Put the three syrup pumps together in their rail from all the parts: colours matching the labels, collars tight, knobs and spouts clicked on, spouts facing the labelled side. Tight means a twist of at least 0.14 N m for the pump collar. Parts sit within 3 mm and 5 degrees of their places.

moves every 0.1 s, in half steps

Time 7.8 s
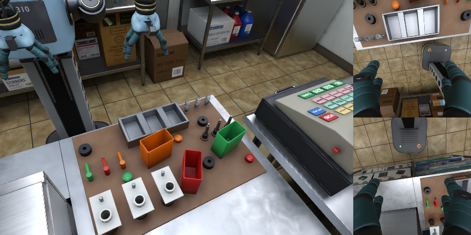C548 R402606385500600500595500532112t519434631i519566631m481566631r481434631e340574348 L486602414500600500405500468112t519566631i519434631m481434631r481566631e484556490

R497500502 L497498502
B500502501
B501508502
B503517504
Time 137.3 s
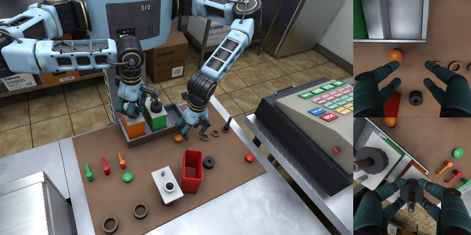C548 R478633374498600501453500412018t519482629i519517629m481517630r481482629e404577361 L531656373501600500589499546044t519530631i519470631m481471631r481530631e567573434

R499500502500612500500i502464476m503467482r502537476
R499500502500582500500i502464477m503467482r502537476
R499500502500548500500i502464477m503467482r502537476
Ri502464477m503467482r502537476
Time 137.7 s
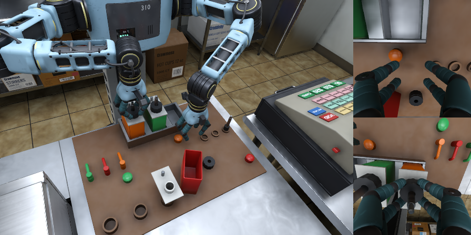C548 R478633374498600502416500446018t519482629i519517629m481517630r481482629e403577361 L531656373501600500589499546044t519530631i519470631m481471631r481530631e567573434

Ri502464477m503467482r502537476
Ri502464477m503467482r502537476
Ri502464477m503467482r502537476
Rt499516494i502471484m502475488r502530484
Rt500505498i501489496m501491497r501511496
R501498503t500499500i500501500m500501500r500499500
Rt500497500i500503500m500503500r500497500
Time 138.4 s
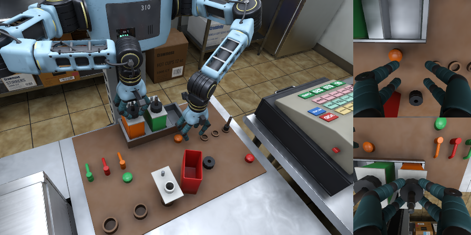C548 R478633374498600502413500450022t519480629i519519630m481519630r481480630e403577361 L531656373501600500589499546044t519530631i519470631m481471631r481530631e567573434

Rt500496500i500504500m500505500r500496500
Rt499493501i500508500m500509500r500493500
Rt499492502i500509501m500509501r500492501
Rt499496501m500506500r500495501
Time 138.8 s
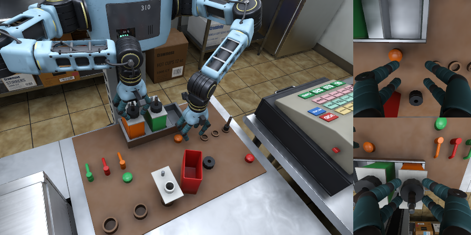C548 R478633374498600502413500450038t519473631i519527630m481527631r481473630e403577361 L531656373501600500589499546044t519530631i519470631m481471631r481530631e567573434

R499498502i500503501m500502500r500498501
R499494502
R499492502
R498488504497500496500
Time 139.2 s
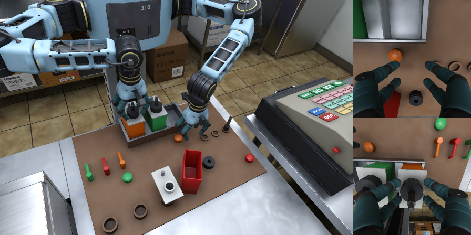C548 R478633374498600502413500450040t518473630i519529631m481528631r481472631e403577361 L531656373501600500589499546044t519530631i519470631m481471631r481530631e567573434

R500488504496494495500
R500490504497470496500e499490502
R499496502498440499500
R499498502498408499500
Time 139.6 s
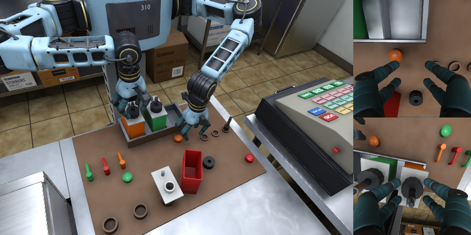C548 R478631374500600500426500433040t518473630i519529631m481528631r481472631e402576362 L531656373501600500589499546044t519530631i519470631m481471631r481530631e567573434

R499500502498386499500
R499498502500372500500
R499500502500368500500e503506499
R501500503500366500500
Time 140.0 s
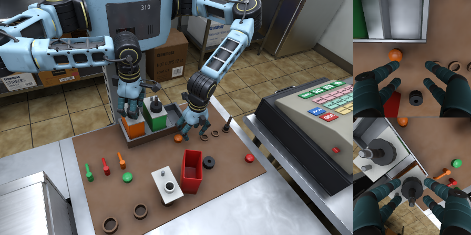C548 R478631374500600500492500400040t518473630i519529631m481528631r481472631e402577362 L531656373501600500589499546044t519530631i519470631m481471631r481530631e567573434

R501500503498366499500
R501498503498366499500
R499498502500366500500e504500500
R499498502499364502500
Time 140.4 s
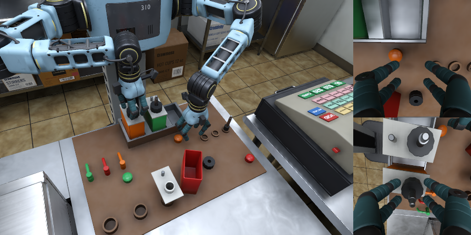C548 R478631374501600500558500419040t518473630i519529631m481528631r481472631e402578362 L531656373501600500589499546044t519530631i519470631m481471631r481530631e567573434

R499500502500364500500
R499500502500366500500
R499500502500366500500
R499498502498366499500e504504500
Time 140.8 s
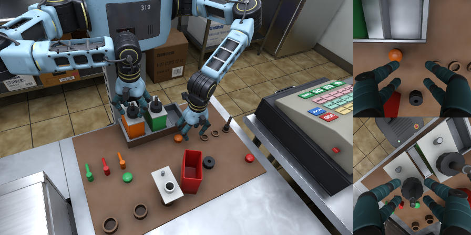C548 R478631374500600500599500486040t518473630i519529631m481528631r481472631e402579361 L531656373501600500589499546044t519530631i519470631m481471631r481530631e567573434

R501498503498366499500
R501498503498366499500
R499500502499366502500
R499500502499364502500e503500499
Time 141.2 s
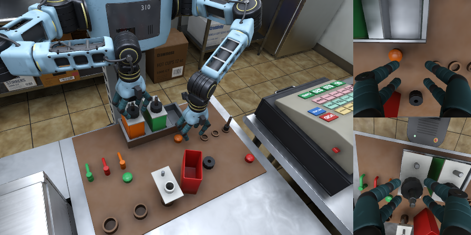C548 R478631374500600500572500569040t518473630i519529631m481528631r481472631e402580361 L531656373501600500589499546044t519530631i519470631m481471631r481530631e567573434

R499500502499364502500
R499498502500366500500
R500498504500366500500
R499500502498366499500
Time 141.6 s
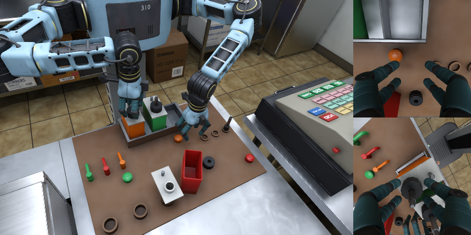C548 R478631374500600501500499600040t518473630i519529631m481528631r481472631e403581361 L531656373501600500589499546044t519530631i519470631m481471631r481530631e567573434

R499500502498366499500e500502500
R499500502498366499500
R501498503500366500500
R501498503500366500500
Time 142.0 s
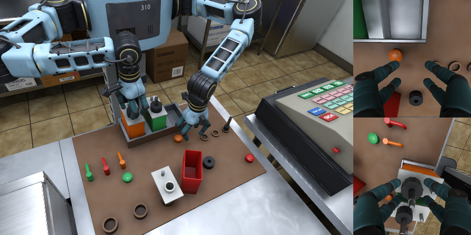C548 R478631374500600500428500569040t518473630i519529631m481528631r481472631e403581361 L531656373501600500589499546044t519530631i519470631m481471631r481530631e567573434

R501500503500368500500t500505500i500494500m500495500r500506500e503504499
R499502502498380499500t500502500i500496499m500497499r500504499
R499506502498400499500t500510498i500483495m500483496r500518495
R498508504498436499500t500504500i500496500m500496500r500505500
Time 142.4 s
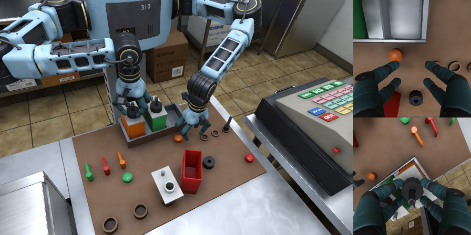C548 R478632374500600500400500509025t518479630i519520629m481520629r481481629e403582361 L531656373501600500589499546044t519530631i519470631m481471631r481530631e567573434

R498508504t500503501i500498501m500498501r500502501
R499506502500490500500t500505499i500491498m500492498r500509498
R499506502t500516494i500474489m500475490r500525489
Rt500525488i500463478m500463479r500537478
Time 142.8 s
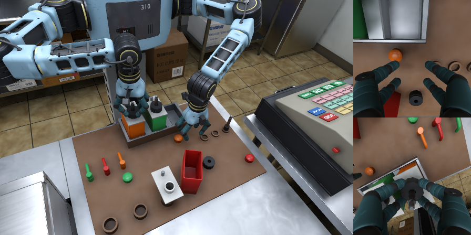C548 R478632374500600500400500500020t519482629i519518630m481517629r481482630e403583361 L531656373501600500589499546044t519530631i519470631m481471631r481530631e567573434

R499506502500506500500t500523489r500536478
R501504503500530500500m500467481
R501506503500560500500t499521490r500536478
R499506502500594500500e502496501
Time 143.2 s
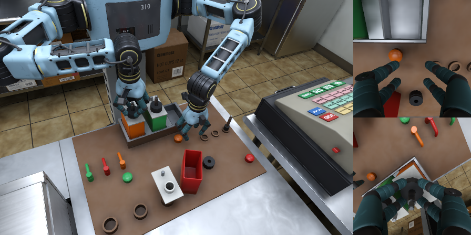C548 R478632374500600500402500521017t519484628i519517629m481516629r481483630e403583361 L530656373501600500589499546044t519530631i519470631m481471631r481530631e567573434

R499506502500618500500t499520491i500465479m500468481
R499506502500630500500
R499506502500636500500
R499506502500638500500e500498500
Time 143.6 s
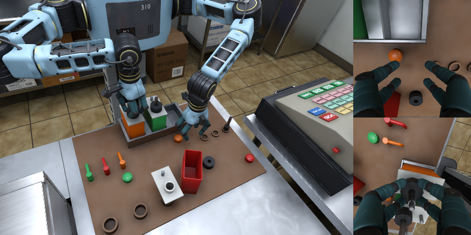C548 R478632374500600500443500582017t519483628i519517629m481516629r481483630e403582361 L531656373501600500589499546044t519530631i519470631m481471631r481530631e567573434

R499506502500638500500
R499506502500638500500
R499506502502636501500e500496500
R499506502502636501500
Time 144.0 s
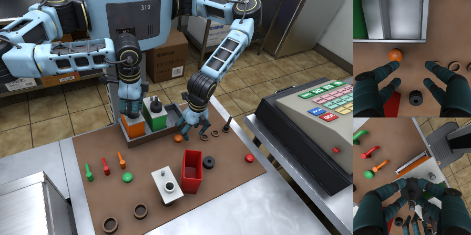C548 R478632374500600500519500598017t519483628i519517629m481516629r481483630e403582361 L531656373501600500589499546044t519530631i519470631m481471631r481530631e567573434

R499506502502638501500
R499506502500638500500
R498506504500638500500
R498506504500638500500e500494500
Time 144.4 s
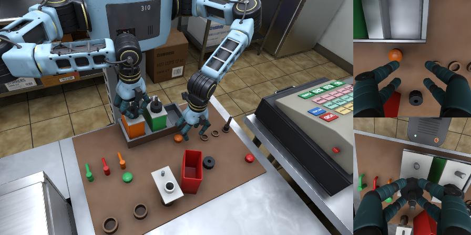C548 R478632374500600500578500562017t519483628i519517629m481516629r481483630e403581361 L531656373501600500589499546044t519530631i519470631m481471631r481530631e567573434

R498506504500638500500
R498506504501636498500
R498506504501636498500
R498506504503638499500
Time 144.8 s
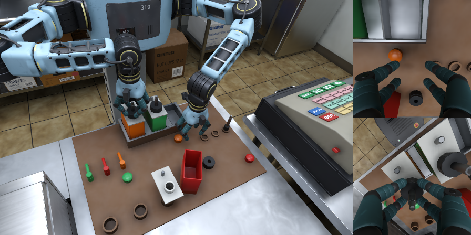C548 R478632374501600499597499477017t519484628i519517629m481516629r481483630e403580361 L531656373501600500589499546044t519530631i519470631m481471631r481530631e567573434

R498506504502638501500e504498500
R500506504502638501500
R500506504500636500500
R500506504501638498500
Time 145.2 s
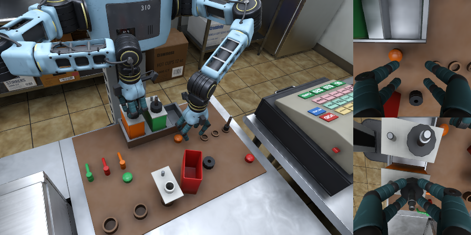C548 R478633374500600500551500414017t519484628i519517629m481516629r481483630e403580361 L531656373501600500589499546044t519530631i519470631m481471631r481530631e567573434

R498506504501638498500e497498501
R499506502501638498500t499519491i501466479m501469481r501535477
R501506503500636500500t499519492i501466479m501469482r501536477
R501506503500636500500e504496500
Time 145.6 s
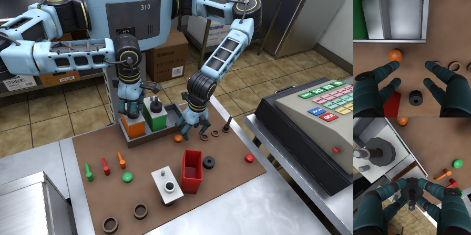C548 R478633374500600500473500404017t519483628i519517629m481516628r481483630e402579361 L530656373501600500589499546044t519530631i519470631m481471631r481530631e567573434

R501506503500634500500
R501506503500622500500
R501506503501602498500
R499506502501568498500i501466479m501469482r501535477
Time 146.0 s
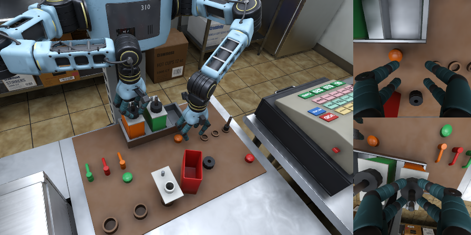C548 R478633374500600500419500442017t519483629i519517629m481516628r481483630e403579361 L530656373501600500589499546044t519530631i519470631m481471631r481530631e567573434

Ri501466479m501469482r501535477
R501506503500514500500i501466479m501469482r501535477
Ri501466479m501469482r501536477
Ri501466479m501469482r501536477
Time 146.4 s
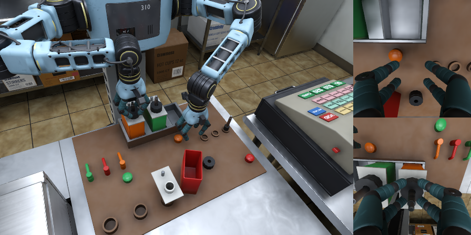C548 R478633374500600500413500450017t519483629i519517629m481515628r481483630e403579361 L530656373501600500589499546044t519530631i519470631m481471631r481530631e567573434

Ri501466479m501469482r501535477
Rt499510497i501481492m501483493r501520491
R499504502t500501500i500499500m500501500r500500501
Rt500498500i500502500m500502500r500498500
Rt500496500i500503500m500503500r500496500
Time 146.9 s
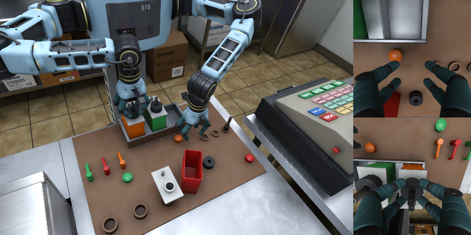C548 R478633374500600500414500450022t519481629i519519630m481518629r481481630e402579361 L531656373501600500589499546044t519530631i519470631m481471631r481530631e567573434

R499504502t500493500i500506500m500506500r500493500
Rt499491501i500509501m500509501r500491500
Rt499492502i500510502m500510502r500490501
Rt499497502i500506502m500506502r500495501
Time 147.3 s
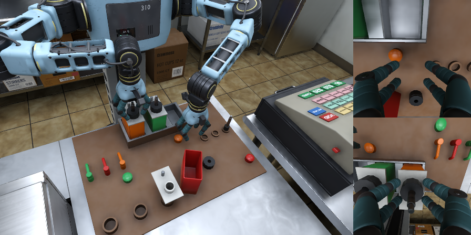C548 R478633374500600500413500450040t519472631i519528631m481527630r481472630e402579361 L531656373501600500589499546044t519530631i519470631m481471631r481530631e567573434

R501496503i500502501m500502501r500499501
R501494503t500501500
R499492502i500499500
R499492502
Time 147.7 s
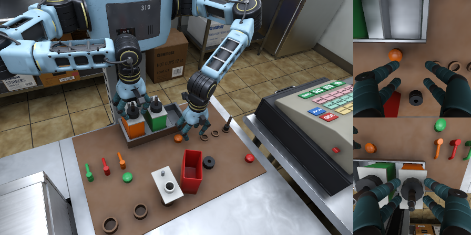C548 R478632374500600500413500450040t518472631i519529631m481528631r481472631e402579361 L531656373501600500589499546044t519530631i519470631m481471631r481530631e567573434

R499492502500484500500
R499494502500456500500e500496500
R501498503500424500500
R499498502500396500500
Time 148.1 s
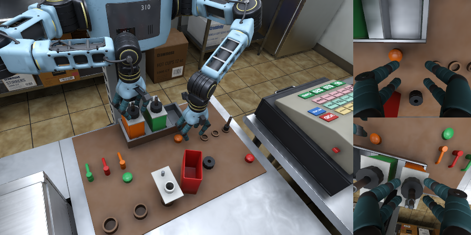C548 R478632374500600500431500427040t518472631i519528631m481528631r481472631e402578361 L531656373501600500589499546044t519530631i519470631m481471631r481530631e567573434

R499500502500378500500
R499500502500368500500e504500500
R499500502498366499500
R501498503498364499500
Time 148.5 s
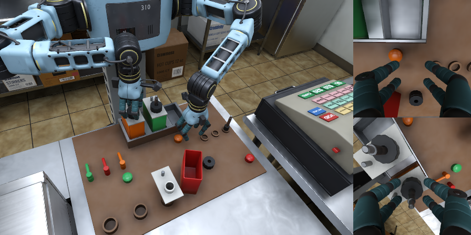C548 R478632374500600500502500400040t518472631i519528631m481528631r481472631e402579361 L531656373501600500589499546044t519530631i519470631m481471631r481530631e567573434

R499498502500366500500
R499498502500366500500
R499500502500366500500e504502500
R501500503498364499500
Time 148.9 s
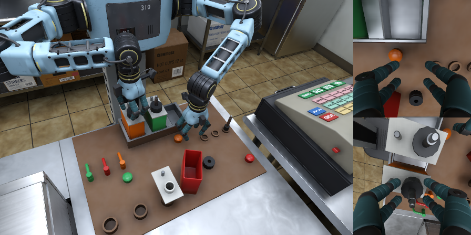C548 R478632374500600500566500425040t518472631i519528631m481528631r481472631e402580361 L531656373501600500589499546044t519530631i519470631m481471631r481530631e567573434

R501500503498364499500
R501498503500364500500
R499500502499366502500
R499500502499366502500e503500499
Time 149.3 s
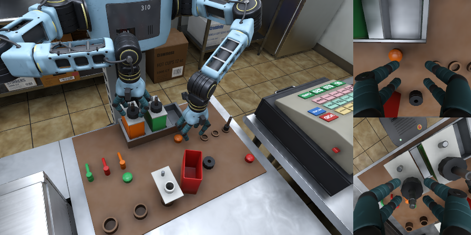C548 R478632374500600500600500507040t518472631i519528631m481528631r481472631e403581361 L531656373501600500589499546044t519530631i519470631m481471631r481530631e567573434

R499500502498366499500
R499498502500366500500
R499498502500366500500
R499498502499366502500
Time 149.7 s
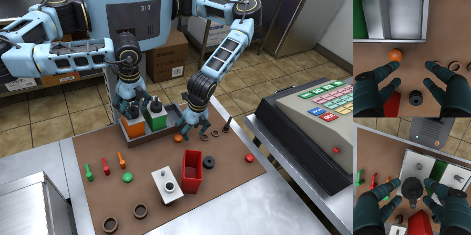C548 R478632374500600500572499570040t518472631i519528631m481528631r481472631e403581361 L531656373501600500589499546044t519530631i519470631m481471631r481530631e567573434

R501500503498364499500e504498500
R501500503498364499500
R500500504498366499500
R498498504500366500500
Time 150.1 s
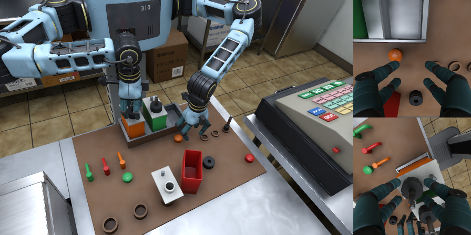C548 R478632374500600500489500599040t518472631i519528631m481528631r481472631e403582361 L531656373501600500589499546044t519530631i519470631m481471631r481530631e567573434

R499498502500366500500
R499498502500364500500e504500500
R499500502498364499500
R499500502498366499500
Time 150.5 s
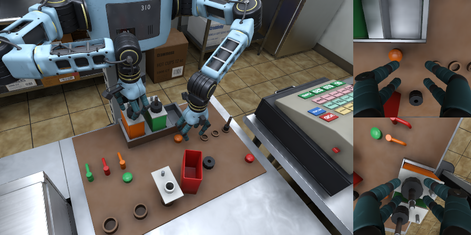C548 R478632374500600500421500561040t518472631i519528631m481528631r481472631e403582361 L531656373501600500589499546044t519530631i519470631m481471631r481530631e567573434

R499502502498374499500t500510500i500489500m500489500r500510500
R501504503498390499500t500507499i500489498m500490499r500511498
R501508503500418500500t500503500i500496500m500497500r500504500
R499508502500454500500t500502499i500497499m500498499r500503499
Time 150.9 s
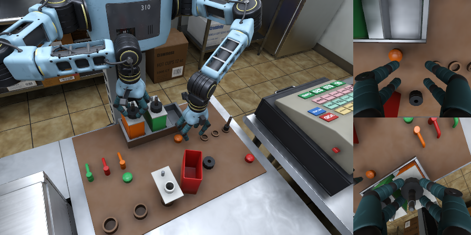C548 R478633374500600500400500504026t519478631i519521631m481522631r481479631e403584361 L531656373501600500589499546044t519530631i519470631m481471631r481530631e567573434

R499508502500480500500t500513496i500482493m500481493r500518494
Rt500523491i500467484m500467484r500532484
Rt500526487i500462477m500461477r500538477
Rt500524488m500464478
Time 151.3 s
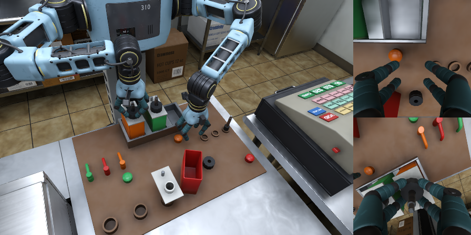C548 R478633374500600500400500499018t519484629i519517630m481517629r481482630e403584361 L531656373501600500589499546044t519530631i519470631m481471631r481530631e567573434

R499502502500516500500t499522489m500465480r500536478
R499502502500544500500i500464479m500466480e501496498
R499504502500578500500t499520491r500536479
R499504502500608500500
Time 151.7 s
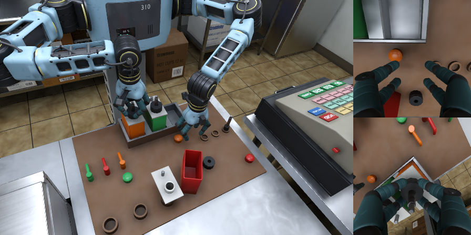C548 R478633374500600500404500527017t520484629i519517630m481517629r481482630e403584361 L531656373501600500589499546044t519530631i519470631m481471631r481530631e567573434

R499504502500626500500e501498498
R499504502500634500500
R499504502500636500500
R499504502500638500500e503496499 Le498502499
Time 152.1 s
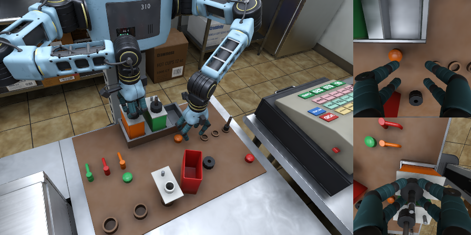C548 R478633374501600500451501587017t520484629i519517630m481517629r481482630e402583361 L531656373501600500589499546044t519530631i519470631m481471631r481530631e567573434

R499504502502638501500
R499504502502638501500
R499504502502636501500
R499504502500636500500
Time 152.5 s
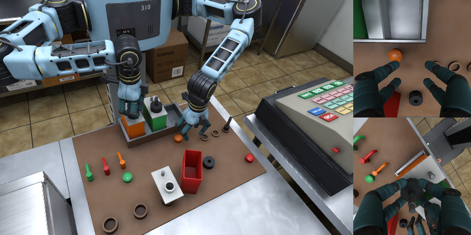C548 R478633374500600500528500596017t520484629i519517630m481517629r481482630e403583361 L531656373501600500589499546044t519530631i519470631m481471631r481530631e567573434

R499504502500638500500e500496500
R499504502500638500500
R499504502502638501500
R499504502502636501500i501465479r501535479
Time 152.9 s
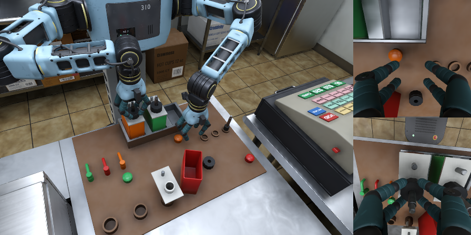C548 R478633374500600500589500546017t520484629i519517630m481517629r481482630e403582361 L531656373501600500589499546044t519530631i519470631m481471631r481530631e567573434

R499504502501636498500e502498501
R499504502500638500500
R499504502500638500500
R499504502500638500500
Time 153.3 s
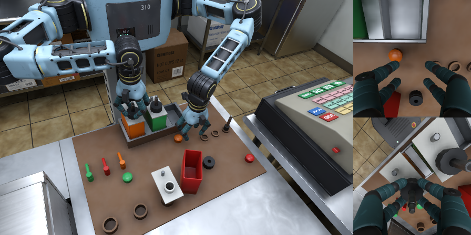C548 R478633374500600500595500468017t520484629i519517630m481517629r481482630e403582361 L531656373501600500589499546044t519530631i519470631m481471631r481530631e567573434

R499504502501638498500e497496501
R499504502501638498500
R498504504501636498500t498519491i501465479m501467480r501536478
R498504504500636500500i501465479m501467481r501536479
